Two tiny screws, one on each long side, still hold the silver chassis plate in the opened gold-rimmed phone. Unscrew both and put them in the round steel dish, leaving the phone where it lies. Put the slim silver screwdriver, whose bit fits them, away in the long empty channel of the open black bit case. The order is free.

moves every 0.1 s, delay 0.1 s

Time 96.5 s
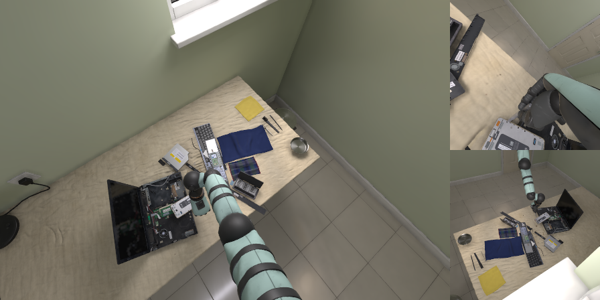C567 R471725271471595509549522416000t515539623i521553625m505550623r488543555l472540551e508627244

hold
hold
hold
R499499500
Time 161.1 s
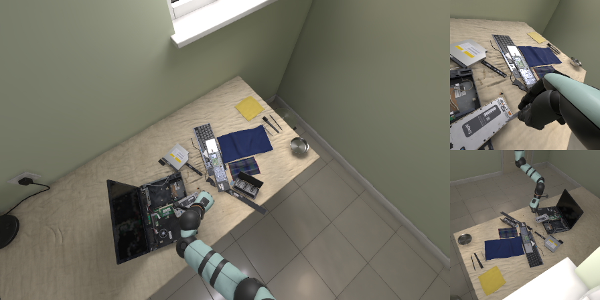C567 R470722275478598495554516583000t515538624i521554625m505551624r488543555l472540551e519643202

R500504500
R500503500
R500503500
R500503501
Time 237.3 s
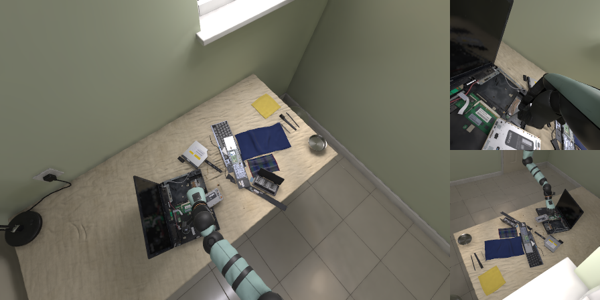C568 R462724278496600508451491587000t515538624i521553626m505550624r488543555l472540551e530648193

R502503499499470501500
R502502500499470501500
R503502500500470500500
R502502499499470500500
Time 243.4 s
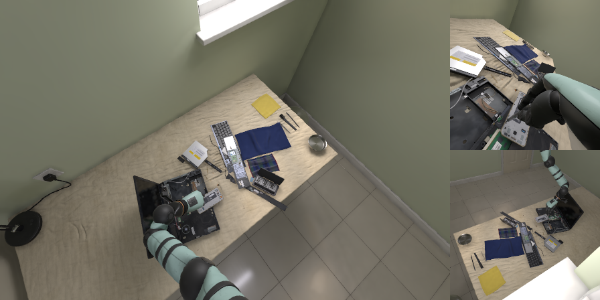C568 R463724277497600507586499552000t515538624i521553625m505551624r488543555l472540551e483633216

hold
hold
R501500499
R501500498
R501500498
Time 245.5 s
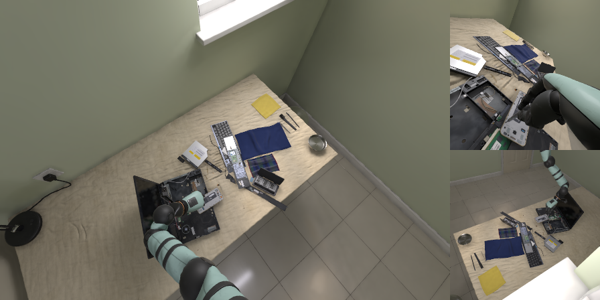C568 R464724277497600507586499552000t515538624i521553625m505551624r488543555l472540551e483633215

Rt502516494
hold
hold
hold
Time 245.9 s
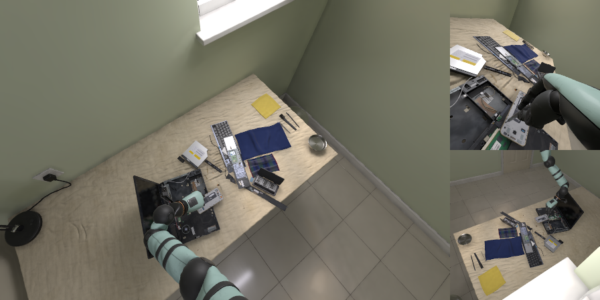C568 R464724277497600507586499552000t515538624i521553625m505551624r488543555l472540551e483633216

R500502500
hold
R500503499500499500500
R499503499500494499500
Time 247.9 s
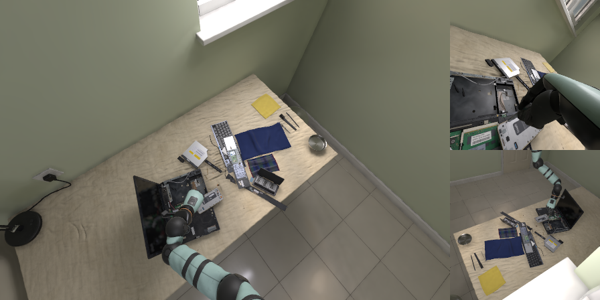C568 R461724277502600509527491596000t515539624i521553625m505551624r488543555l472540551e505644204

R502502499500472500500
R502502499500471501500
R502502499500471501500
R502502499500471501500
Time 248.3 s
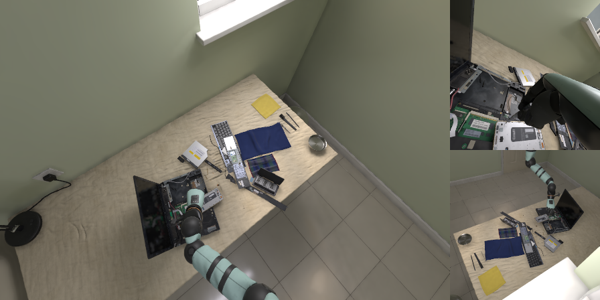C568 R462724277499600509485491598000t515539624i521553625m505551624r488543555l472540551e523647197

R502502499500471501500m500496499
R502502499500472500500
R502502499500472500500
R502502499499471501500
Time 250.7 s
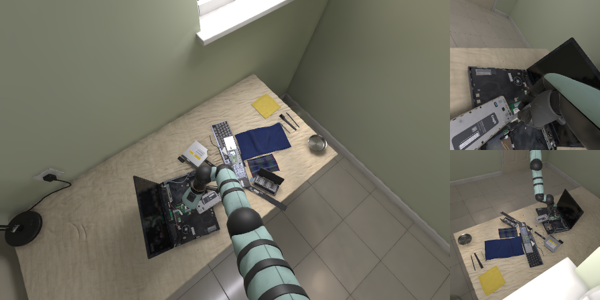C568 R463725273492599513450507414000t515539624i521554626m505550624r488543555l472540551e512630247

hold
hold
hold
R500501500
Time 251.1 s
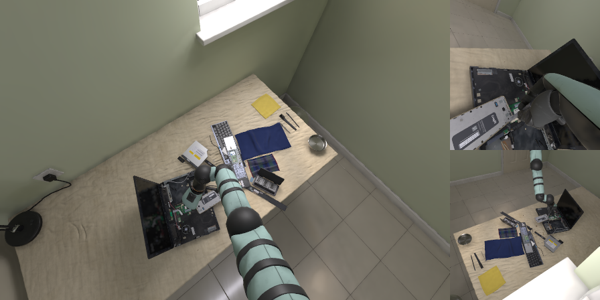C568 R463725273492599512450507413000t515539624i521554626m505550624r488543555l472540551e512630247

R500499500
R500498500
R500497500499502500500t500513495i499488495m500497498
R500496502497512501500t500510497i499490496m500498499
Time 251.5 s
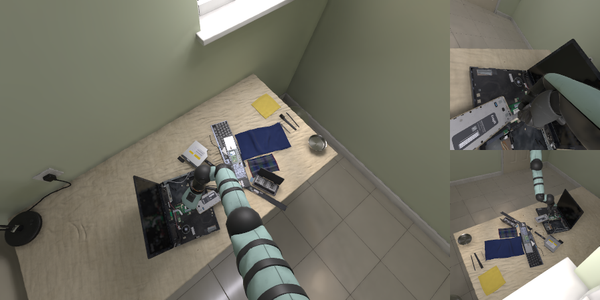C568 R463724273492599512450507414000t515539624i521554626m505550625r488543555l472540551e512630247

R500497505494524503500
R501499506491537504500t500511496
R500499508490547504500
R500500505491549503500t500513495i499489495m500497498
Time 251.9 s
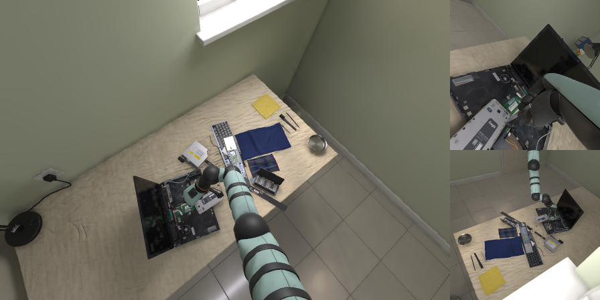C568 R463723275492600505418497443000t515538624i521553626m505551625r488543555l472540551e517633243

R499500504493547503500t501515495i499488495m500496498
R499501502496546502500t501517494i499488495m500495498
R499501501498546500500
R498500499499543500500m500495497
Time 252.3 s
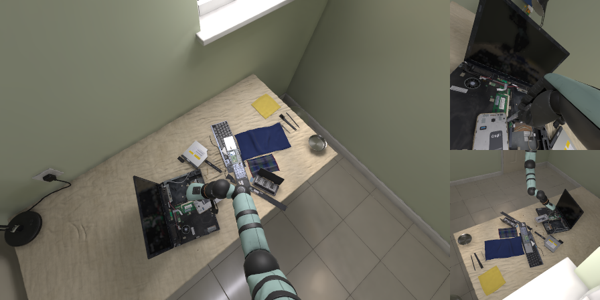C568 R462723277491600501401491512000t514539624i521553626m505551625r488543555l472540551e524644219

R499499500501538500500
R500499500501534500500
R500500499501533500500
R499500500502532499500
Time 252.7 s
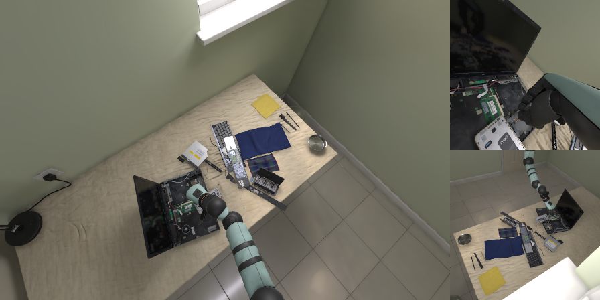C568 R462723277493600504423492563000t514539624i521553626m505551625r488543555l472540551e528648196

R499500499501531499500
R499499499501531500500
R500500499501532499500
R499501499501532499500
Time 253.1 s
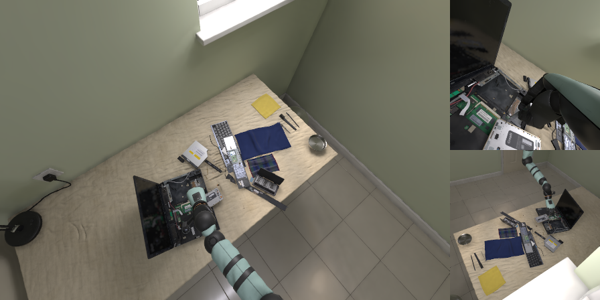C568 R462723277495600507461492592000t514539624i521553626m505551625r488543555l472540551e531648192

R498500500501532499500
R499500499500534499500
R498500500499539499500
R498500499499543500500
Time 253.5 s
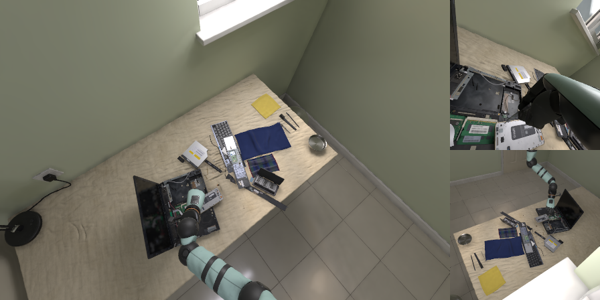C568 R462723277499600509511491599000t514539624i521553626m505551625r488543555l472540551e520647199

R499499499499545502500
R503500499499545503500
R504500500499540504500t503516494m500494497
R504500499498533505500
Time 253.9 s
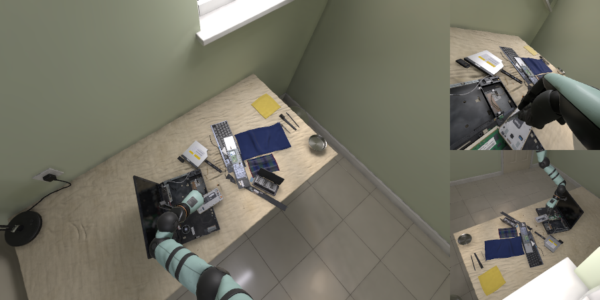C568 R462723277499600508570495571000t514539624i521553626m505551625r488543555l472540551e493639209

R504501499498520503500
hold
R501500499499501499500t501511496i499490496m500496498
Rt501510496
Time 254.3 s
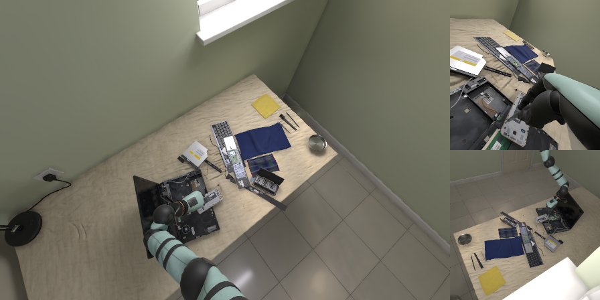C568 R464724277497600507585499552000t515539624i521553626m505551625r488543555l472540551e483634215

R499500500
Ri499491496
hold
hold
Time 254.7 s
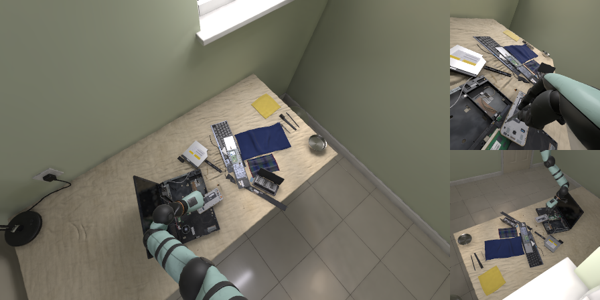C568 R463724277498600507585499552000t515538624i521553625m505551624r488543555l472540551e483633216

hold
R501501500
hold
R500501500
R499502500
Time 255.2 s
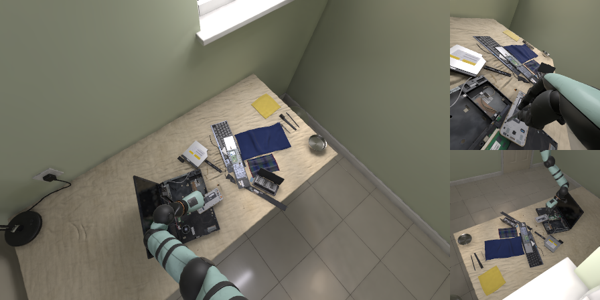C568 R464724277498600507585498552000t515538624i521553625m505551624r488543555l472540551e483633216

hold
hold
Rt502513496i499490496
Rt502515495m500495498
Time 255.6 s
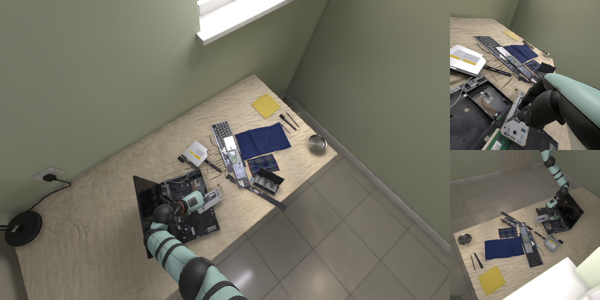C568 R463724277498600507585499552000t515538624i521553625m505551624r488543555l472540551e482633216

Rt502517494i499489495m500495497
hold
Rm500494497
hold
hold
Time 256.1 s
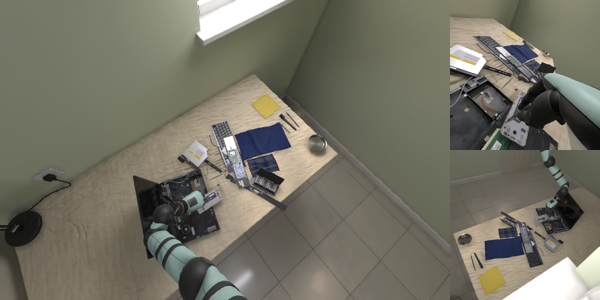C568 R463724277498600507585499552000t515538624i521553625m505551624r488543555l472540551e482633216

R501502499
hold
R501502499
R501502500500499500500
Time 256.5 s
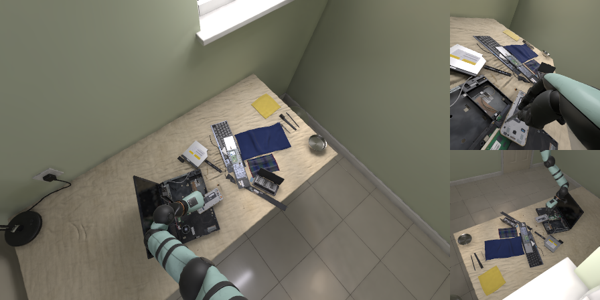C568 R464725277498600507585499552000t515538624i521553625m505551624r488543555l472540551e483633216

R500502500500493499500
R498502499500486497500
R497502499501479495500
R497502500501473495500
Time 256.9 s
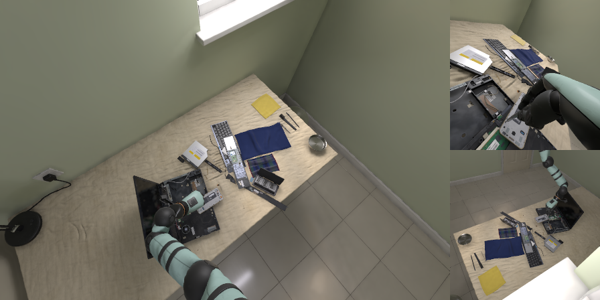C568 R463725277500600507577496564000t515539624i521553625m505550624r488543555l472540551e485635214

R499503499501470496500
R500502499501470497500
R500502499500470498500
R499503500500470498500
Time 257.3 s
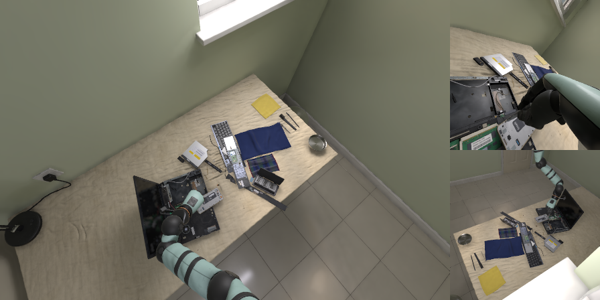C568 R462724277502600508542492590000t516539624i521554625m505550624r488543555l472540551e499642206

R500503500500470499500
R501502499500470500500
R503503499500470500500
R502502499500470501500
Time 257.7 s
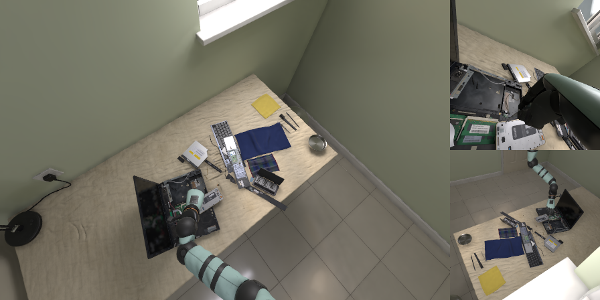C568 R461725277500600509498491600000t516539624i521554625m505550624r488543555l472540551e518647200

R502502499500469501500
R502502499500469501500
R502502499500470501500
R502502499500470501500
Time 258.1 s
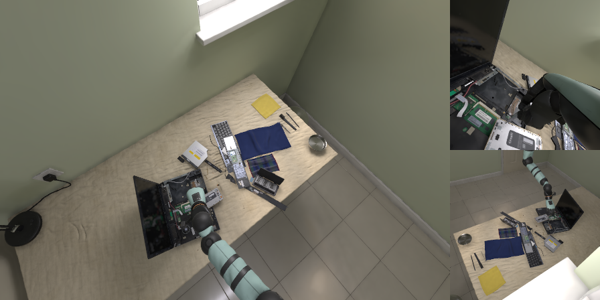C568 R461725278496600508454491589000t516539624i521554625m505550624r488543555l472540551e529648193

R502502499500470500500t500516494i499487495m500496498
R502502499500470500500
R502502499499470501500
R502502500499470501500
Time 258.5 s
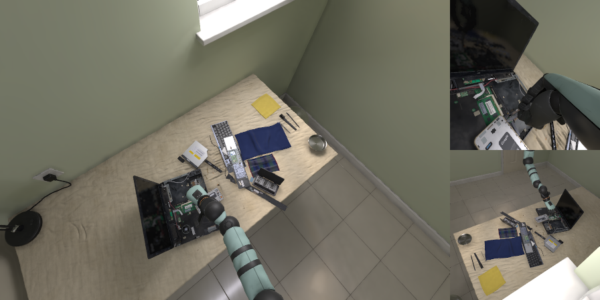C568 R462725277493600506420491560000t516539624i521554625m505550624r488543555l472540551e528648194

R501502501499470500500
R501502500499470500500
R502502499500470500500
R502502498501469500500
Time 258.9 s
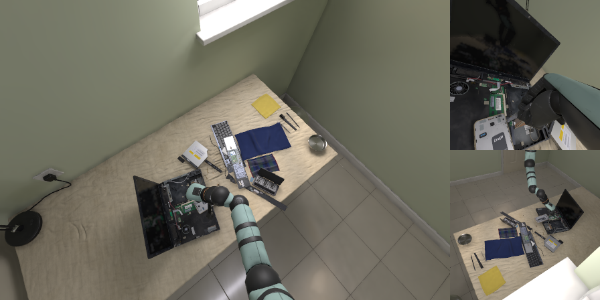C568 R462725277491600502404491525000t516539624i521554625m505550624r488543555l472540551e525646209

R502502498502469500500
R502502497503470500500t499516494
R501502496503470499500
R500502496504470498500
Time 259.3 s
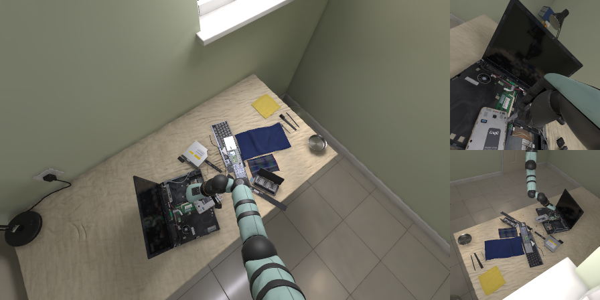C568 R462725276490599503404491474000t515539624i521554626m505550624r488543555l472540551e522641228

R501502495505470497500
R501503493505470497500
R501503493506470497500
R502503493507471497500
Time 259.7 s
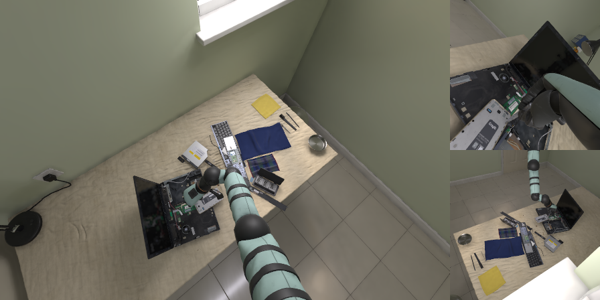C568 R462725275491599507425498434000t514539624i521553625m505550624r488543555l472540551e517634242

R502503494505476497500
R501502496504482497500
R501502498502490498500
hold
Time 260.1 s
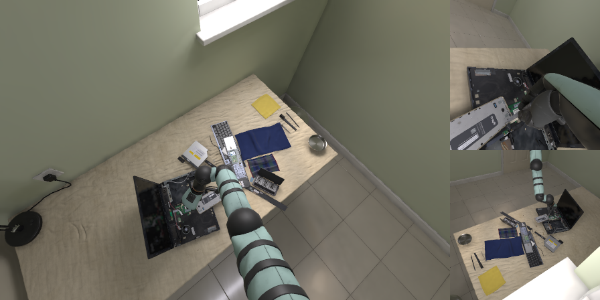C568 R462725272492599512450507414000t515539624i521554625m505550624r488543555l472540551e512630246

hold
hold
hold
R500500500
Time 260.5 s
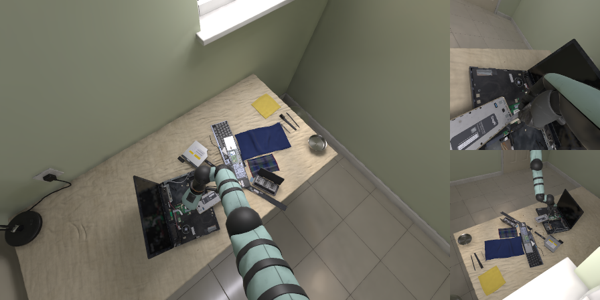C568 R463725273492599512451507413000t514539624i521553625m505551624r488543555l472540551e511630247

R500499500
R500497500
R500496500500502500500t501510497i499490496m500497498
R500497502497512501500
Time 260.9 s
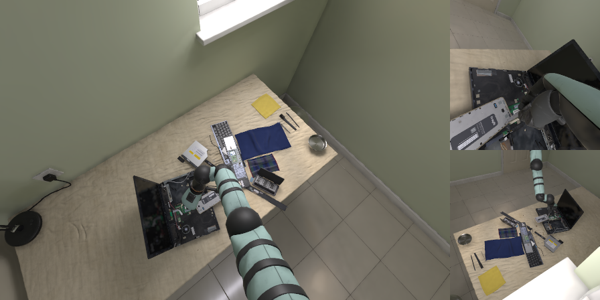C568 R462724273492599512450507414000t514539624i521553625m505551624r488543555l472540551e511630247

R500498505494524503500
R500498508491538504500
R500499507489547504500t501512496
R500500506491549503500t501514495i499489496m500495498
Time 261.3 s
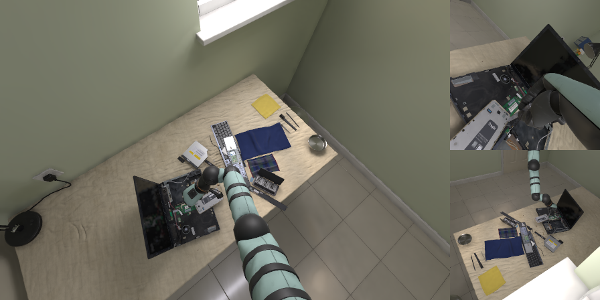C568 R462723275492599506423498436000t514538624i521553625m505551624r488543555l472540551e517634243

R499500505493548502500t501516494i499488495m500494497
R498500502496548502500
R499500502498547501500
R499500500499543500500t502516494
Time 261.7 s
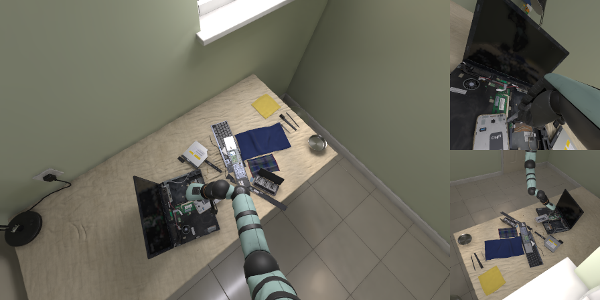C568 R462723277491600501401491513000t514538624i521553625m505551624r488543555l472540551e524645218

R499499501501538500500
R500499499502534500500
R501500499501533499500
R500500500501532499500
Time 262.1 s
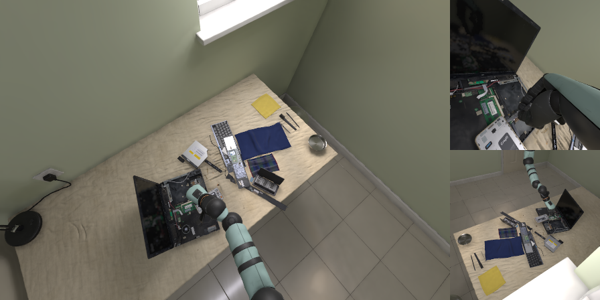C568 R462723277493600504424492564000t514538624i521553625m505551624r488543555l472540551e528648195

R499500500502531500500
R500500500501531499500
R500500500501532499500
R498500500501532499500
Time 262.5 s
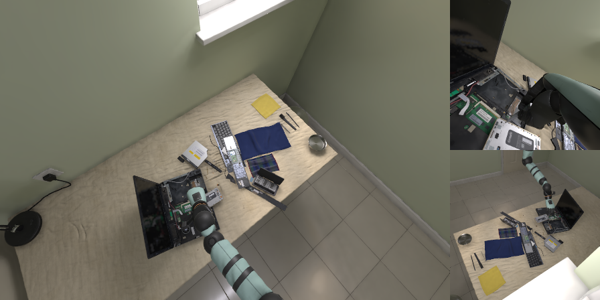C568 R462723277496600507462492592000t514538624i521553625m505551624r488543555l472540551e530648192

R499501499500533499500
R498500500500537499500
R499500499500541499500
R499499499500543500500
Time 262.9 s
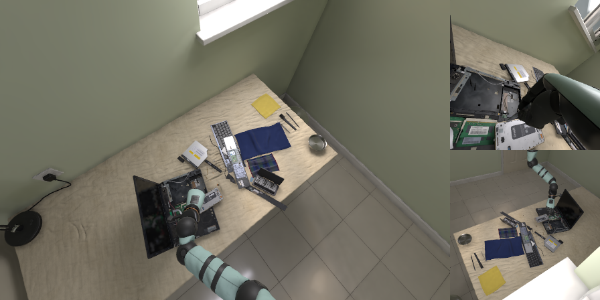C568 R462723277499600509515491599000t514538624i521553625m505551624r488543555l472540551e518647199

R501500499499545502500
R503500499499544504500
R505499500498539505500
R505500500498531505500
